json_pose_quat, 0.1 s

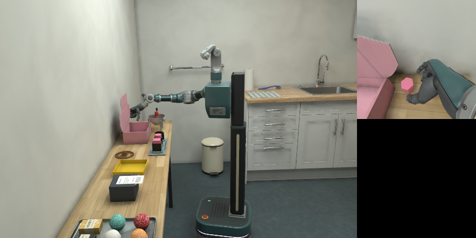R 718 -103 903, -1 67 -75, 100 2 1, 49, tips 15 3 124, 15 90 125, 6 44 74, -10 41 66, -22 39 59. Base. Camera -164 1944 1501, 23 -93 -27, -97 -23 -4
{"arm": {"position": [0.718, -0.103, 0.903], "rotation": [0.253, -0.654, -0.667, -0.252], "gripper": 0.049, "thumb": [0.015, 0.003, 0.124], "index": [0.015, 0.090, 0.125], "middle": [0.006, 0.044, 0.074], "ring": [-0.010, 0.041, 0.066], "little": [-0.022, 0.039, 0.059]}, "base": [0.000, 0.000, 0.000]}

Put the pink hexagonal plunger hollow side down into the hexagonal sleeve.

{"arm": {"position": [0.718, -0.102, 0.901], "rotation": [0.251, -0.655, -0.666, -0.252], "little": [-0.021, 0.039, 0.058]}}
